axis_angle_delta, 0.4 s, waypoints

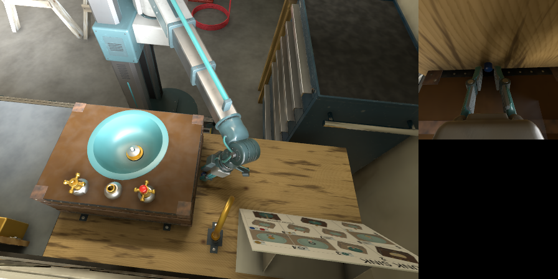R 338 -658 28, -47 1 -88, 0 -100 -1, 25. Camera 362 -970 823, -3 49 -87, 99 11 3

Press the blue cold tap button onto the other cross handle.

position: 0.0 0.0 -0.6; rotation: -0.14 -0.99 0.00 0.1
